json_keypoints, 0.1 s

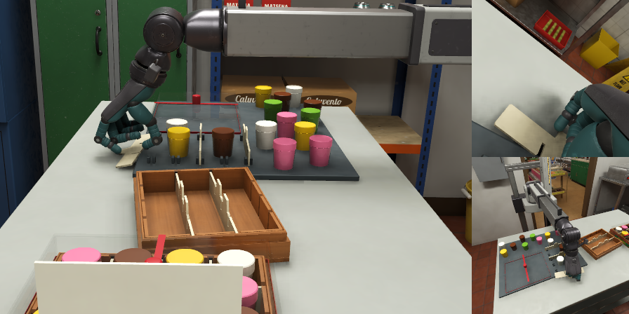R 877 -9 889, -25 0 -97, 96 -16 -25, 20, tips 16 21 105, 17 75 105, 6 36 87, -9 31 78, -19 32 70. Base. Camera 753 1011 1240, -6 -94 -33, -100 5 3
{"arm": {"points": [907.9, -8.8, 1005.2, 858.2, -5.6, 894.2, 896.4, -11.8, 884.1], "thumb": [16.3, 20.6, 105.4], "index": [16.8, 75.3, 104.9], "middle": [6.4, 36.1, 87.0], "ring": [-9.0, 31.4, 78.3], "little": [-18.6, 31.9, 70.4]}, "base": [0.0, 0.0, 0.000]}

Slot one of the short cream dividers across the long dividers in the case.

{"arm": {"points": [908.0, -9.3, 1003.9, 858.3, -6.1, 892.8, 896.8, -12.4, 882.8], "thumb": [16.4, 20.4, 105.5], "index": [16.7, 75.4, 104.9], "middle": [6.3, 36.3, 86.7], "ring": [-9.1, 31.2, 77.7], "little": [-18.3, 32.2, 71.1]}}
